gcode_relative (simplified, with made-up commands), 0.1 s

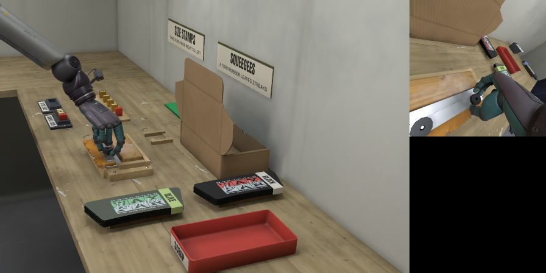R 617 -66 67, -1 1 -100, 84 -54 -1, 29, tips 15 25 124, 24 69 125, 6 69 125, -10 40 66, -22 39 60. Base. Camera 685 -1385 631, 14 92 -37, 99 -13 4

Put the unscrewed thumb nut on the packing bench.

G91 G1 X-0.6 Y0.0 Z-0.2 A0.0 B0.3 C-11.9 S28.7
